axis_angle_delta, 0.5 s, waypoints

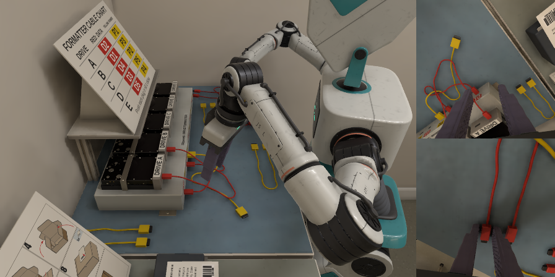R 365 -201 16, -19 -18 -96, 69 -72 0, 23. L 376 321 211, 25 -7 -97, 26 97 0, 44. Base. Camera 217 867 722, 24 -77 -60, -96 -29 -1

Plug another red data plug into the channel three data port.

right position: 0.0 0.0 -0.1; rotation: 0.59 -0.79 0.16 0.2; gripper: 0.0
left position: 0.0 0.0 0.0
base: 0.0 0.0 0.0
